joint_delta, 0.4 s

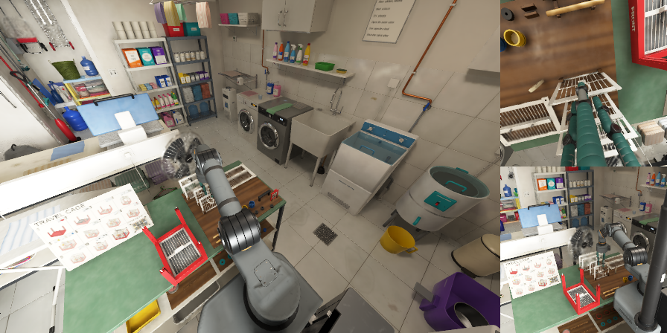R joints 3 8 73 54 -17 63 122, 697 -108 161, -1 0 -100, -49 87 0, 40. Torso joints 982. Base. Camera 6 117 984, 59 -47 -66, -62 -78 0

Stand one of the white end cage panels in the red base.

R499502512498505486504500 B500500500
